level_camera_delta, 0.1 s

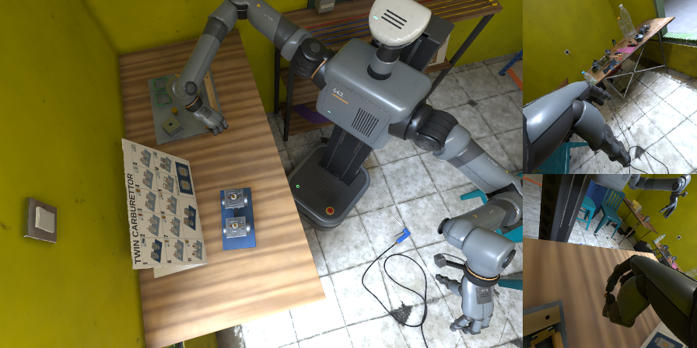R -204 961 598, 0 100 0, 85 0 -52, 0, tips 17 34 108, 24 53 109, 6 44 69, -13 42 61. L 460 826 -20, -1 100 0, -16 0 99, 96, tips 17 13 122, 29 -106 123, 6 -107 125, -18 -107 121. Base. Camera 1064, -3 92 39, 100 3 0

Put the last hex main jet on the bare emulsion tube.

R516489444499474500500t500502499i500497499m500500500r500500500 L500500500
